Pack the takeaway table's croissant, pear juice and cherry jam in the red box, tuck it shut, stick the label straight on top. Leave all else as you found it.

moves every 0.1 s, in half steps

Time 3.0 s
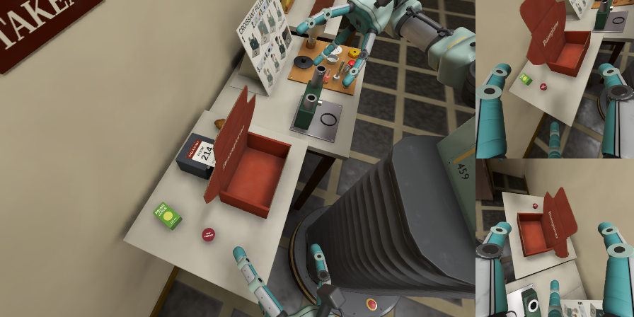C560 R546580361430561463450495587142t500418647i571541647m429541647e612590430 L514609256476558578592488538142t500582647i571459647m429459647e566617168

hold
hold
hold
B503504493
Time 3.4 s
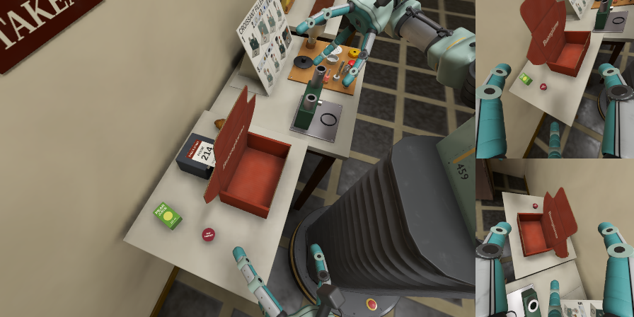C560 R546580361430561463450495587142t500418647i571541647m429541647e611590430 L514609256476558578592488538142t500582647i571459647m429459647e565617168

B508512478
B514522460
B520529446
B524534437
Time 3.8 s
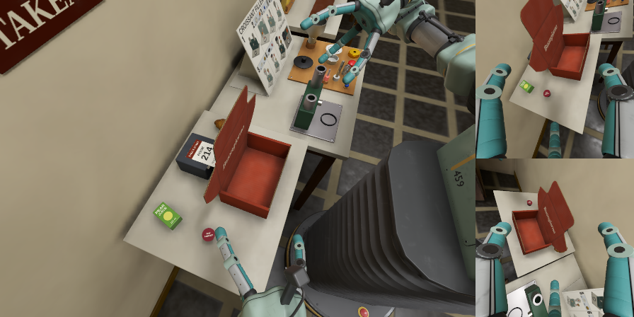C560 R549580363426561472461495592142t500418647i571541647m429541647e619590424 L503609263485558580596489526142t500582647i571459647m429459647e547617169

B525536434
B524534436
B521528445
B515521460
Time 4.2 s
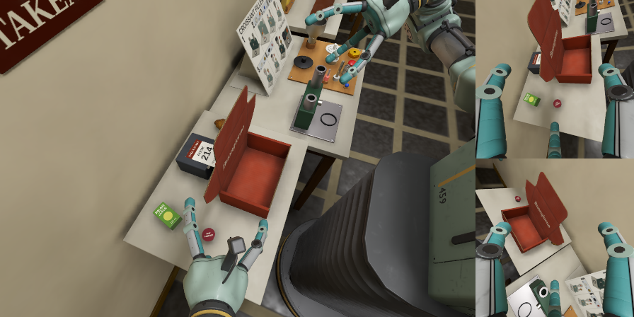C560 R551580365422561486478494597142t500418647i571541647m429541647e633590412 L488610274500558581599488508142t500582647i571459647m429459647e515617175

B508512478
hold
L509494500
hold
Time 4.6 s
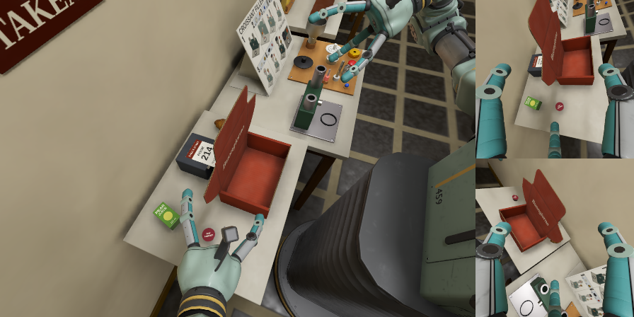C560 R553580366422561488481495598142t500418647i571541647m429541647e636590410 L488609277502558581599489506142t500582647i571459647m429459647e508616177

hold
R495498498
hold
hold
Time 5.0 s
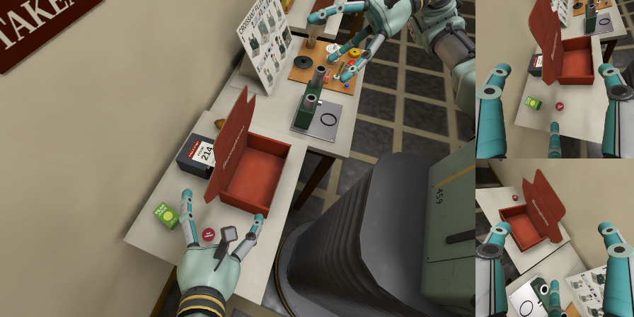C560 R552580366422561488480495598142t500418647i571541647m429541647e636590410 L487609277502558581599488506142t500582647i571459647m429459647e508617177

hold
hold
hold
hold
hold
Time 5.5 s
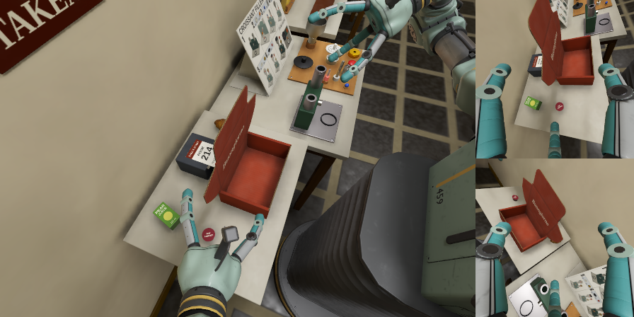C560 R552580366422561488481495598142t500418647i571541647m429541647e636590410 L488609277502558581599488506142t500582647i571459647m429459647e508617177

R495504503498502496500t500508500i493496500m507496500 L497506499496500502500t500492500i493504500m507504500
R484510508495504494500t500512500i490494500m510494500 L492518502494500505500t500488500i489506500m511506500
R465524520490508489500t500511500i490495500m510495500 L481538507487498509500t500489500i490506500m510506500
R446536530486510485500t500508499i491495499m509495499 L471558510480498515500t500492500i491505500m509505500
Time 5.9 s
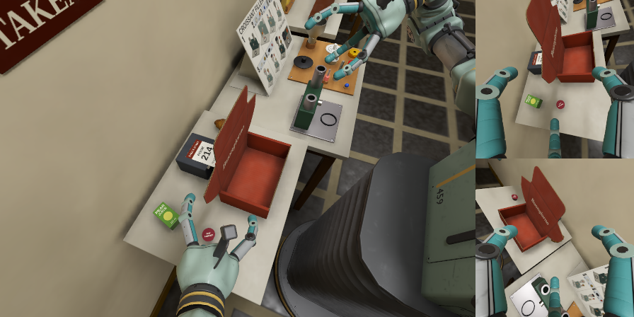C560 R549582367424563488482498598125t500429647i561535647m439535647e633591410 L486612277500561579599491507125t500571647i561465647m439465647e508616177

R428548539482514478500t500506500i491495500m509495500 L461578516474498520500t500494500i490506500m510506500
R417556545482518473500t500505500i491494500m509494500 L457594517469498523500t500495500i490506500m510506500
R412562547482522473500t500506500i496497500m504497500 L459600521468498525500t500494500i491505500m509505500
R412564547485522474500t500507500i496498500m504498500 L465598525467498528500t500493500i490506500m510506500e485516541
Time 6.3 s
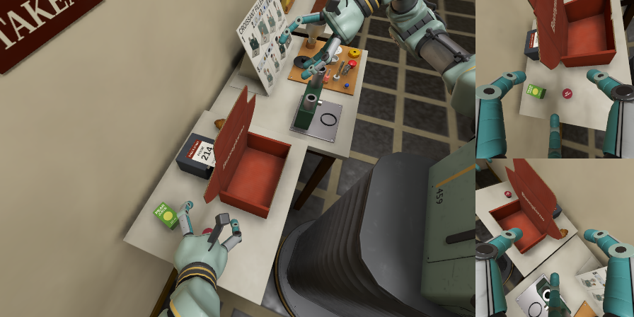C560 R535592375432573487493511599105t500437647i551529647m449529647e622593409 L478629280491573567600505508103t500563647i550471647m450471647e506616181

R411566546485524476500t500498500m502499500 L476592528468498530500t500492500i490506500m510506500
R413566545487524475500t500501501i492495500m508495500 L487586531470498529500t500492500i490506500m510506500
R412568543490526476500t500503500i499499500m501499500e417516482 L494584528476498524500t500492500i496502500m504502500
R414568542491526478500t500503500i499499500m501499500e414518477 L500582522482500518500t500491500i496502500m504502500
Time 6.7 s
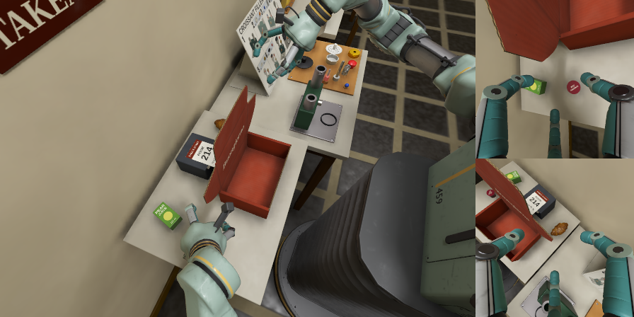C560 R520604384443581489509520598095t500440647i546527647m454527647e609596407 L474645285477582553597523506079t500553647i539477647m461477647e503619189

R414572538494526479500t500503500i503502500m497502500 L501566511489500510500t500492500
R414574533495528478500t500502500 L502546504494500505500t500500499
R416578525497528477500 L502522499t500497499i492504498m508504498
R419584517496528475500 Lt500499500i499501500m501501500
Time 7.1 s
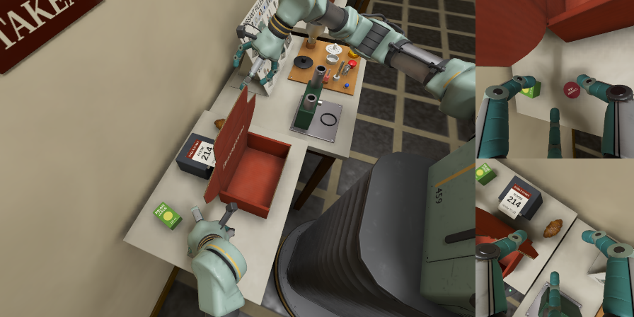C560 R504618390454588494528521594097t500443647i549528647m451528647e594598402 L474655286473583549596528505071t500548646i536479647m464479647e505623191

R422588506498528474500e407496455 Lt500494500i496503499m504503499
R427594495497530472500e407490451 Lt500496500i503498500m497498500
R435598486500528473500e406492445
R444600479500526473500e410496438
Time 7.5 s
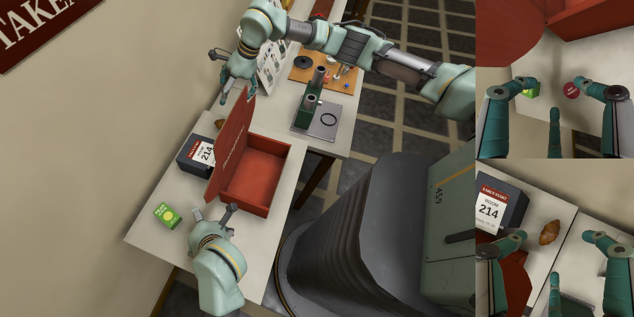C560 R491636391469595499547517587098t500443647i549528647m451528647e578597394 L474656286473583549596528505066t500542646i535480646m465479646e505623191

R460596478502522479500e425508442
R477586481502518483500
R492566488
R502546495
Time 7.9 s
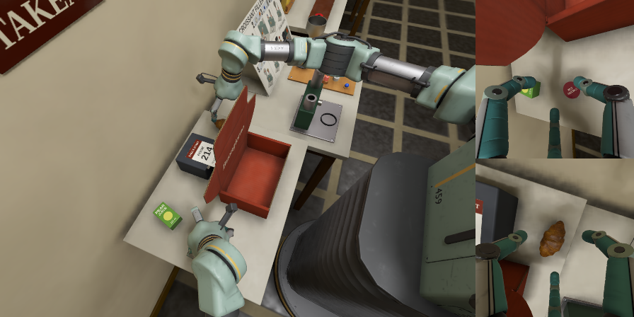C560 R486652388481598502558510581098t500443647i549528647m451528647e568599386 L474655286473583549596528505068t500542646i536479646m464479646e505623191

R505524497500502500500
hold
hold
hold
hold
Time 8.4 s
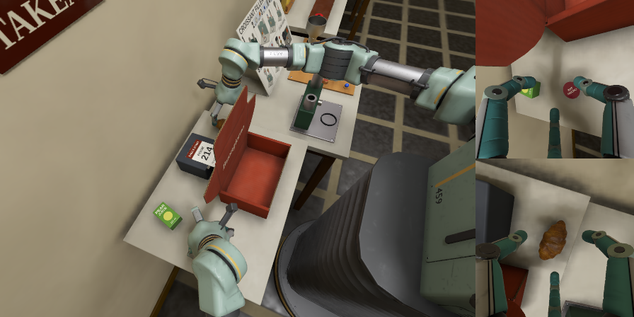C560 R486655387481598503559509580098t500443647i549528647m451528647e568601386 L474655286473583549596528505068t500542646i536479646m464479646e505623191

hold
R504494500 L503496501
R506494499 L504494500
hold
hold
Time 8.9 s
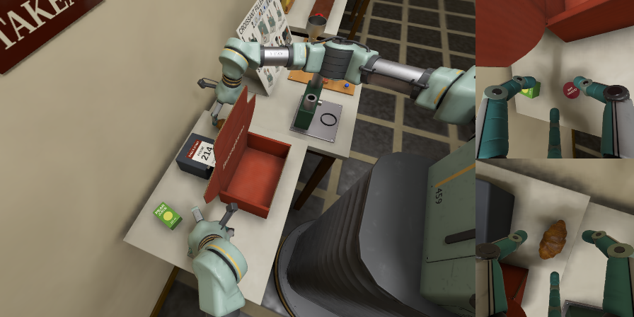C560 R486655387481598502559510580098t500443647i549528647m451528647e569601386 L474655286473583549596528505068t500542646i536479646m464479646e505623191

hold
L502506499
R502496499 L502518499500498500500
L502538499
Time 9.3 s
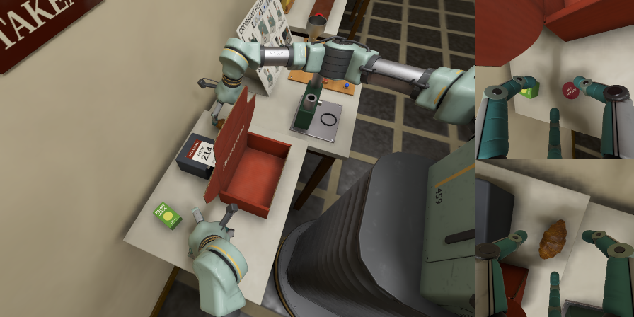C560 R486655387481598502559509580098t500443647i549528647m451528647e569601386 L474657286473583549596528506068t500542646i536479646m464479646e505624191

L503552501500496500500
L503556501
L503550501
L502534499e515526503
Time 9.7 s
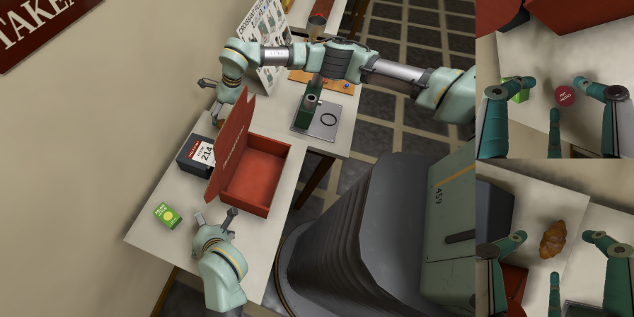C560 R486655387481598502559509580098t500443647i549528647m451528647e568601386 L474667287472583548596528507068t500542646i536479646m464479646e508628191

L502520499
hold
L502500499
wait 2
L502498499t500492500i493504500m506504500
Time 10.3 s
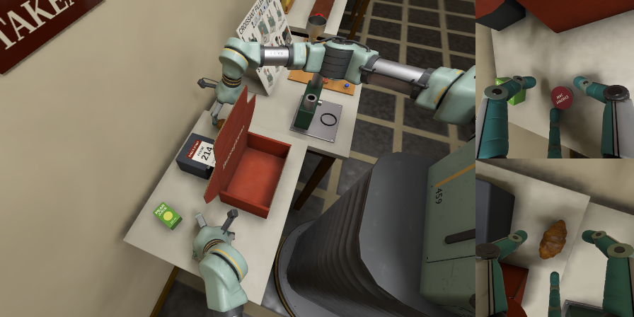C560 R486654387481598502559509580098t500443647i549528647m451528647e568601386 L474669286472583548596528507068t500542646i536479646m464479646e509631191

L502500499t500488500i490506500m510506500
Lt500488500
L502500499t500488500i491506500m509506500
L503500501t500499500i499501500m501501500
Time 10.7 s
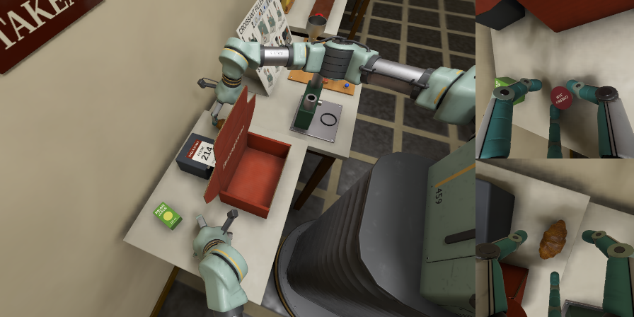C560 R486655387481598502559509580098t500443647i549528647m451528647e568601386 L474669286472583548596528507043t500528646i526485646m474485646e510631191

Lt500496499i494504499m506504499
Lt500493497i491505497m509506497
L502498499t500491497i489506496m511507496
L502494499t500491497
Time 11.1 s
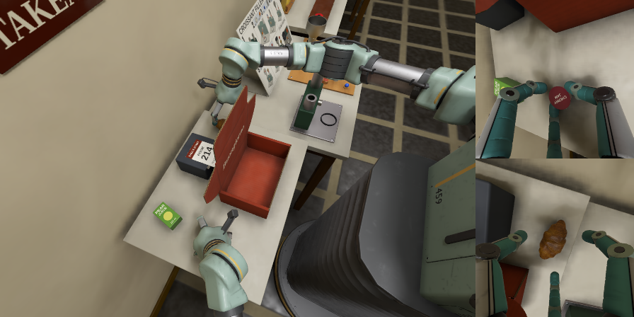C560 R486655387481598502559509580098t500443647i549528647m451528647e568601386 L474669286472583548596528507033t500526646i518490644m478485646e510631191

L502488499m508508497
L502478499i498501500
L502470499m507509497
L502466499
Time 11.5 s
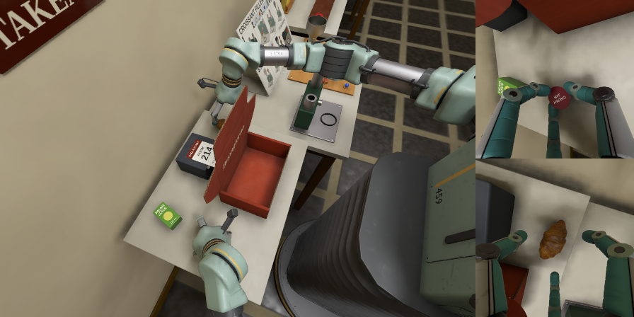C560 R486655387481598502559509580098t500443647i549528647m451528647e568601386 L474667286472583548596528507029t500525646i514492643m479485646e509630191

L504462498
L508446494500502500500
L515430486503506501500m507510496
L539426475503514501500
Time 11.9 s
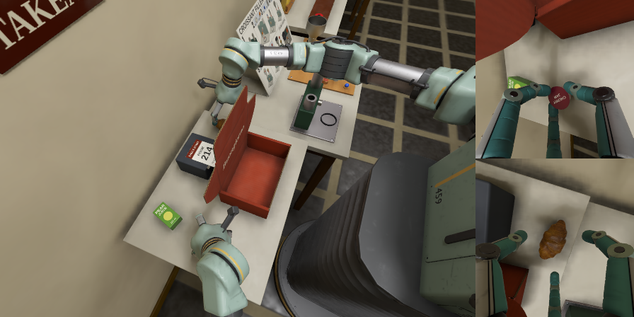C560 R486655387481598502559510580098t500443647i549528647m451528647e568601386 L475658285473583549596528506028t500525646i513492643m479485646e506625189

L563434474503524501500
L579444504501528502500e491484496
L579450545500526500500m506511496
L572458582500522500500
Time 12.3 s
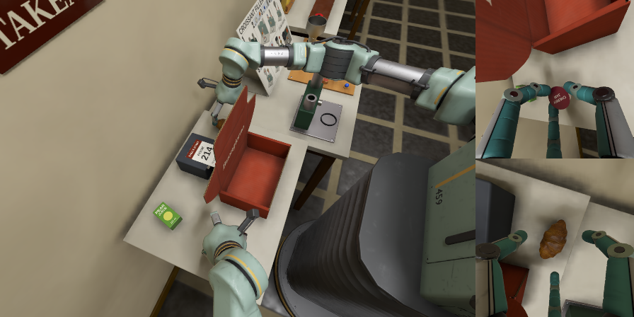C560 R486654387481598503559509580098t500443647i549528647m451528647e568601386 L487648285480582553596529493028t500525646i513492643m479485646e505621187

L563462600497518499500
L555468607497514499500
L550472611497510499500e470496626
L544480612500508500500e476488625
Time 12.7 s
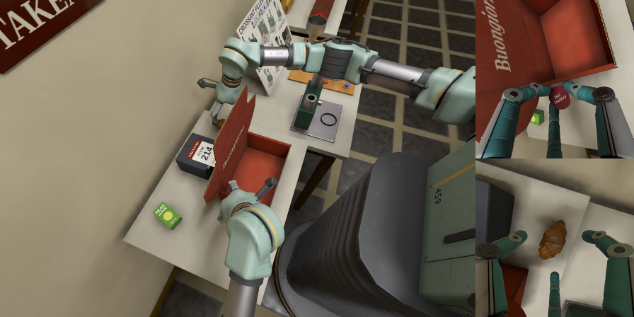C560 R486655387481598502559510580098t500443647i549528647m451528647e568601386 L497643304485583554595528483028t500525646i513492643m478486646e498619207

L540488617e482478622
L533502616500504500500e484468614
L531516612e492474603
L524538591e501488580
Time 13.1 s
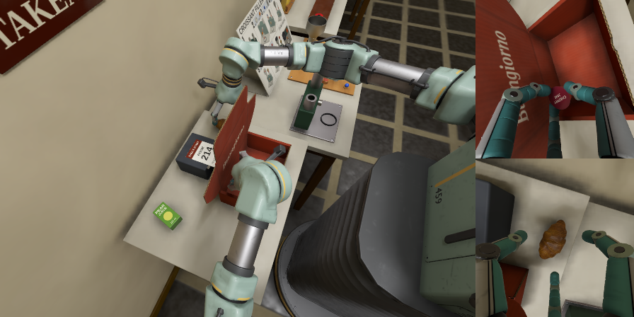C560 R486655387481598502559510580098t500443647i549528647m451528647e568601386 L503643324487583554594528480028t500525646i513492643m478486646e495615228

L518554565e512514554
L511552535
L506540512
L503520501
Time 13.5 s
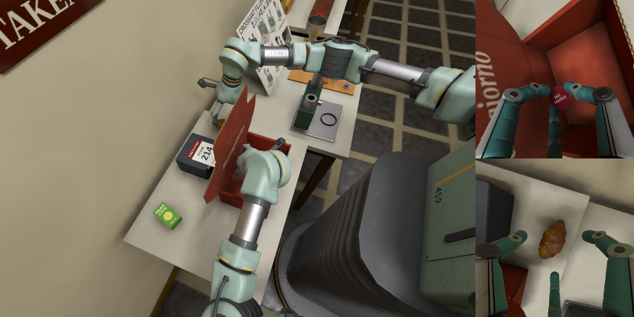C560 R486655388481598502559510580098t500443647i549528647m451528647e569601386 L505652333487583554594528480028t500525646i513492643m478486646e497617235

hold
hold
L502498499
hold
R504498498 L502498499
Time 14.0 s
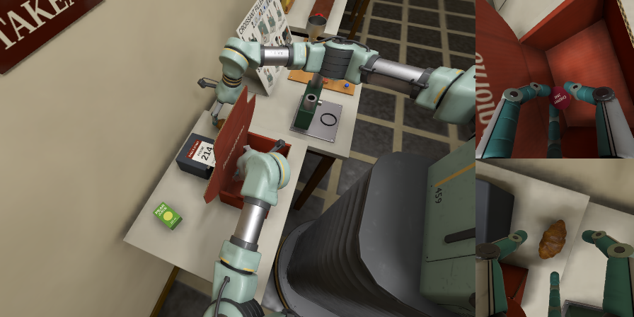C560 R486655388481598502559510580098t500443647i549528647m451528647e568601386 L505653334487583554594528480028t500525646i513492643m478486646e497618235

R504506500500496500500 L502506499m506511496
R507518501500492500500 L502516499
R510536502500490500500 L502532499
R511552503502490499500 L504544498
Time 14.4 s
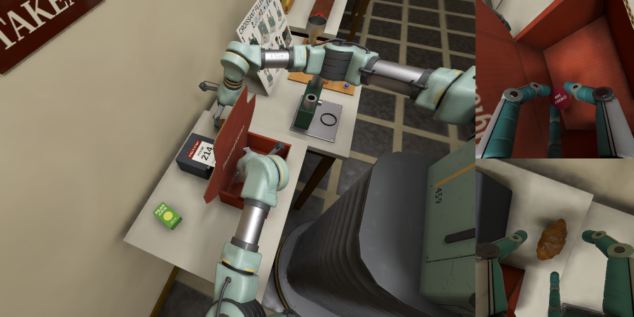C560 R487659388481598501555510583098t500443647i549528647m451528647e569602386 L505657334487583554594528480029t500525646i513492643m477487646e498620234

R508556503502492499500 L504552498
R506550499 L502554499
R504536498 L501544497
R504520498 L501536497e516530496
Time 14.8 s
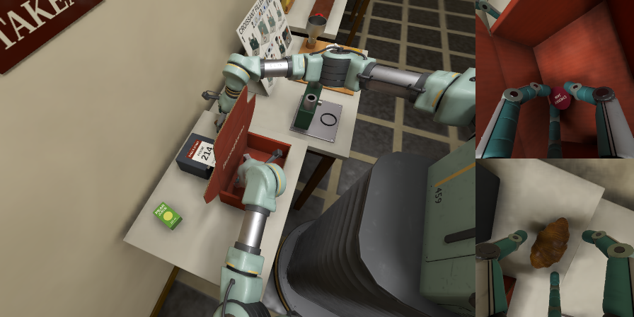C560 R488668388481598501553509584098t500443647i549528647m451528647e570607385 L505666334487583554594528480029t500525646i513492643m477487646e500625233

R502508499 L501522497
L502514499
hold
hold
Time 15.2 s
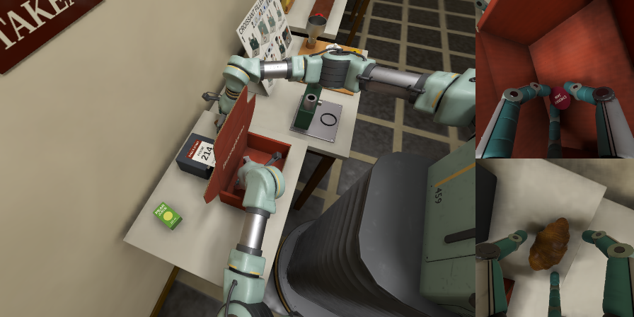C560 R488669389481598501553509584098t500443647i549528647m451528647e570608385 L505669334487583554594528480029t500525646i513492643m477487646e502628233

hold
R503496496
hold
L503496496
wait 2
L501498497
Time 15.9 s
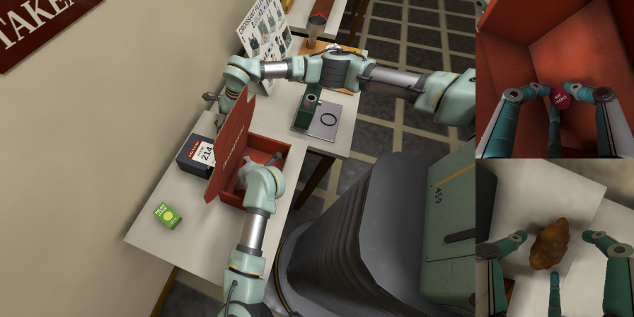C560 R488669388481598502553509584098t500443647i549528647m451528647e570608385 L505669334487583554594528480029t500525646i513492643m477487646e502628233

hold
hold
Rt500508500i493496500m507496500 L501492497t500496499m504505498
R502498499t500512500i490494500m510494500 L501490497t500501500m501500500
Ri490494500m510494500 L501490497t500501500i501499500m499499500
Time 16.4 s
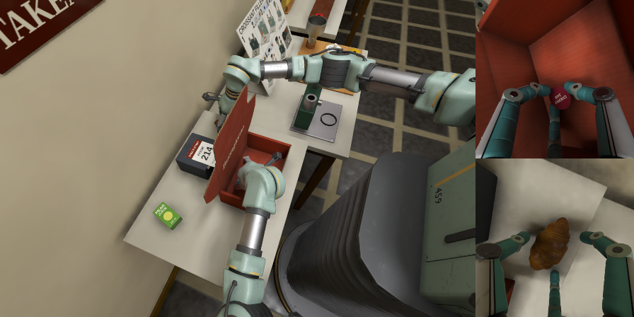C560 R488669388481598502553509584085t500450647i544525647m456525647e570608385 L505668334487583554594528480030t500526646i513492643m477486646e502628233

Rt500510500i490494500m510494500 L502492499t500502500i503498500m498499500
R503498496t500511500i490494500m511494500 L502492499t500503500i504498501m496499500
Rt500503499i496498499m504498499 L502490499t500508500i511494502m493497500
Rt500508498i491495498m509495498 L502484499t500516500i520489503m486492500
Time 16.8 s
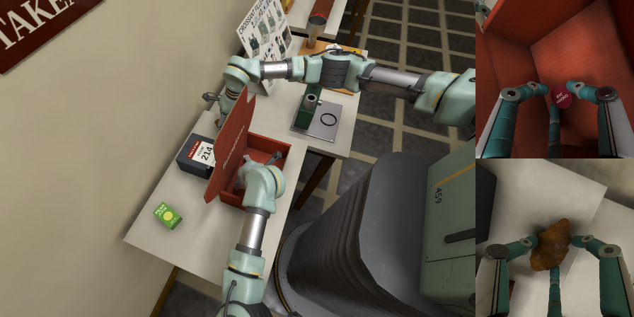C560 R488669388481598501553509584061t500461647i533519647m467519647e570608385 L505667334487583554594528480040t500531646i518489643m473484646e501627233

Rt500502499i498499499m502499499 L501474497t500514500i519489503
R502494499t500506499i495497499m505497499 L501458497i514492502
R502488499t500508499i492496498m508495498 L501446497m497498500
R501478497t500509498i490494497m511493497 L503448496i504498500
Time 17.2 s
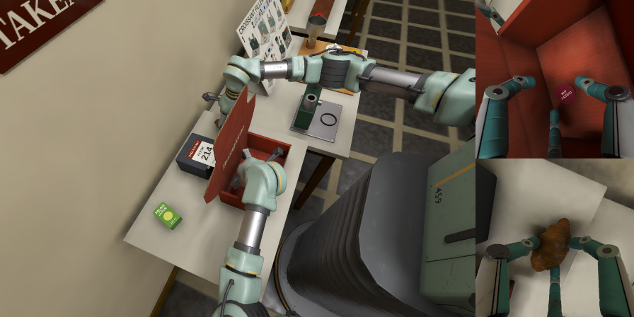C560 R488669389481598502553509584052t500465646i528516645m471517646e570608385 L505662334487583554594528480072t500545646i537479647m461477646e499623233

R503470496t500509498i491495498m510494497 L503452492
R504464498t500506499i495497499m507496499 L500446478496500497500
R507460501498498501500t500504500i498499500m503498500 L498432456493500495500
R518446509496494500500t500502500i500500501m501498500 L497426428487498493500e474446462
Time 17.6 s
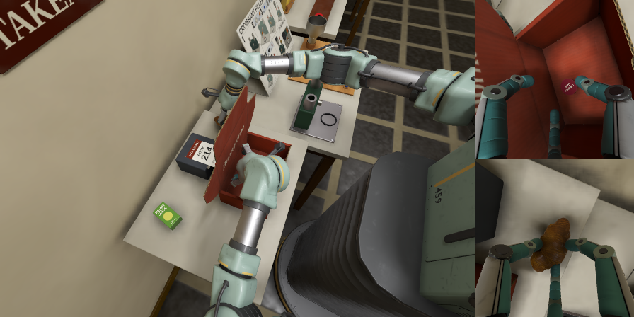C560 R488664389481598501553509584043t500469646i524514645m475515645e570605386 L505652330488584553594526480074t500545646i539478646m461477646e496616232

R534432518493490499500i500500501m501498500 L495430403484496490500
R562432538489482497500t500502500m501499500e546470542 L494442384480494488500
R587442552485474497500i500499500m500499500 L492452376480494488500
R604458559483466498500t500502500 L489462373478494489500
